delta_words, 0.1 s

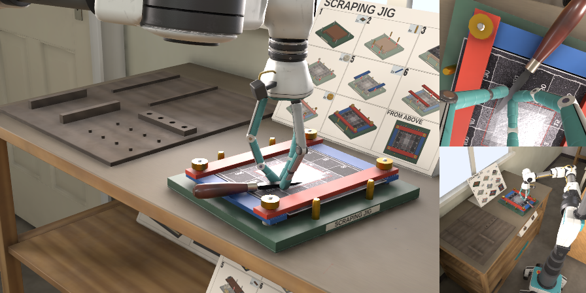R 98 459 1044, -3 100 -1, -42 0 91, 6, tips 0 -13 199, 2 5 199, -8 5 199. Base. Camera 508, 0 36 93, 100 0 0

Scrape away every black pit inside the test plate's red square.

R left 36 down 2 away 49 ccw 23 close 6t500507498i496494498m506497498 B500500500
